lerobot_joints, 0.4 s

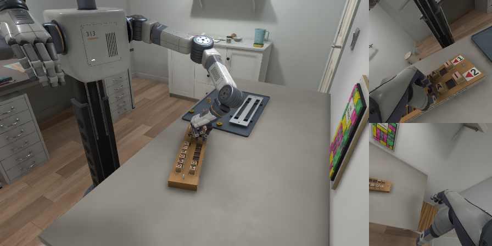R joints 99 74 -63 119 -97 93 -137, 469 -328 1261, 0 0 -100, 100 0 0, 96, tips 15 -12 123, 21 106 124, 4 106 125, -13 107 122, -28 104 102. L joints 79 20 -100 53 124 -89 -119, 560 127 911, 0 0 -100, 84 55 0, 6, tips 15 -32 124, 16 -59 125, 7 -45 63, -10 -43 56, -22 -42 51. Torso joints 769. Base. Camera 1046 -487 1434, -59 63 -50, 73 69 1
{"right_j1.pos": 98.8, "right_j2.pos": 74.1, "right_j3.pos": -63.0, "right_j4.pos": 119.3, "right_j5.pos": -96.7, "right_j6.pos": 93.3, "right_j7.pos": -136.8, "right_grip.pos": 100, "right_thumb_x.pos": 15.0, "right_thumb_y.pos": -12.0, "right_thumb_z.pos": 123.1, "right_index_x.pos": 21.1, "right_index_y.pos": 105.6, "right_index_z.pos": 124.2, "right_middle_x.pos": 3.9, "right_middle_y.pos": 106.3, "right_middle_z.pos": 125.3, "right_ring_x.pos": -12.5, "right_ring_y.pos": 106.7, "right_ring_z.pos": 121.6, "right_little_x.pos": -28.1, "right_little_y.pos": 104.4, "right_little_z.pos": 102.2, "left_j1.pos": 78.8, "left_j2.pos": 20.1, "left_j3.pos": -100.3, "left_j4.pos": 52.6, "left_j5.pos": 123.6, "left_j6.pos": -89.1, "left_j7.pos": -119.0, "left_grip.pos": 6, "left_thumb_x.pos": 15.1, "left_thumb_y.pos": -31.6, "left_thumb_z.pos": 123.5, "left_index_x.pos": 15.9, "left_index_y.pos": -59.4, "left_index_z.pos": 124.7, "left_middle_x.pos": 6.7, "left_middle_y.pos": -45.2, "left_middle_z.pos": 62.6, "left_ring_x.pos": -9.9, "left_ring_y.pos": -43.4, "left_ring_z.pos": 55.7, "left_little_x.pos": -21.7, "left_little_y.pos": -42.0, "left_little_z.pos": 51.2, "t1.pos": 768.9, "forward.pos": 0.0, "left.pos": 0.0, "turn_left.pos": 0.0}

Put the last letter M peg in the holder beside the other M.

{"right_j1.pos": 98.8, "right_j2.pos": 74.1, "right_j3.pos": -63.0, "right_j4.pos": 119.3, "right_j5.pos": -96.7, "right_j6.pos": 93.4, "right_j7.pos": -136.8, "right_grip.pos": 100, "right_thumb_x.pos": 14.9, "right_thumb_y.pos": -12.0, "right_thumb_z.pos": 123.1, "right_index_x.pos": 21.1, "right_index_y.pos": 105.6, "right_index_z.pos": 124.2, "right_middle_x.pos": 3.9, "right_middle_y.pos": 106.3, "right_middle_z.pos": 125.3, "right_ring_x.pos": -12.6, "right_ring_y.pos": 106.7, "right_ring_z.pos": 121.6, "right_little_x.pos": -28.1, "right_little_y.pos": 104.4, "right_little_z.pos": 102.2, "left_j1.pos": 78.4, "left_j2.pos": 19.8, "left_j3.pos": -100.3, "left_j4.pos": 52.1, "left_j5.pos": 123.4, "left_j6.pos": -89.0, "left_j7.pos": -119.4, "left_grip.pos": 4, "left_thumb_x.pos": 15.3, "left_thumb_y.pos": -30.6, "left_thumb_z.pos": 123.6, "left_index_x.pos": 15.9, "left_index_y.pos": -60.5, "left_index_z.pos": 124.7, "left_middle_x.pos": 6.7, "left_middle_y.pos": -45.2, "left_middle_z.pos": 62.5, "left_ring_x.pos": -10.0, "left_ring_y.pos": -43.7, "left_ring_z.pos": 55.5, "left_little_x.pos": -21.3, "left_little_y.pos": -41.9, "left_little_z.pos": 51.4, "t1.pos": 768.8, "forward.pos": 0.0, "left.pos": -0.1, "turn_left.pos": 0.0}
